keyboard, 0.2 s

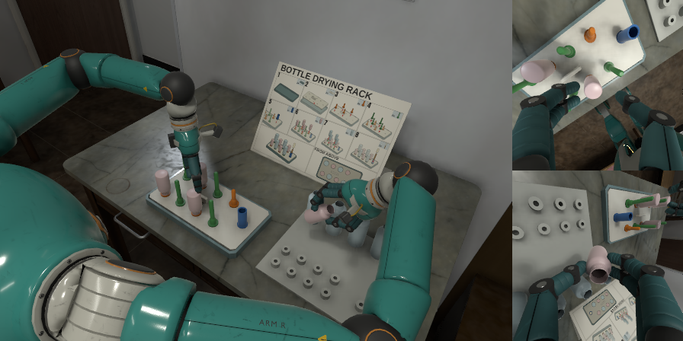R 162 598 547, -50 77 39, -60 -63 49, 27, tips 0 -23 145, 12 21 146, -12 21 147. L -141 601 656, 8 99 -12, 28 -14 -95, 51, tips 0 35 145, 12 -33 147, -12 -34 147. Base. Camera 1508, 1 66 75, 100 -1 0

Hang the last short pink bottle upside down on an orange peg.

R> a35 r17 w19 i8 j9 x15 L> d12 r11 w4 k10 q4 l6 z2
